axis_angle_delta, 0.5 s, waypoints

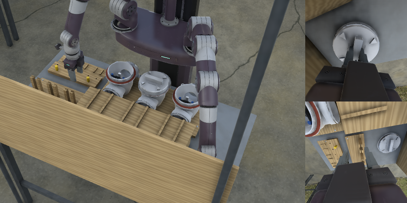R 353 -295 236, -1 0 -100, 100 1 -1, 50. L 532 413 53, 1 1 -100, -88 48 -1, 20. Base. Camera 1410 533 1559, -61 -25 -76, -41 91 3

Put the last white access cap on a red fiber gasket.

right position: 11.1 -1.8 -3.8; rotation: 0.24 -0.31 -0.92 0.5
left position: -0.3 -0.6 9.3; rotation: -0.01 0.01 1.00 44.8; gripper: 0.0
base: 0.1 0.0 0.0
